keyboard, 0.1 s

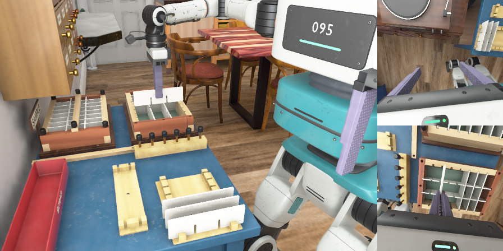R -104 390 974, 0 100 -1, -28 1 96, 3. L 246 234 270, 0 100 0, -49 0 87, 128. Base. Camera 1263, 0 47 88, 100 0 0

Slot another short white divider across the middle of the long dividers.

R> a4 f4 w15 x3
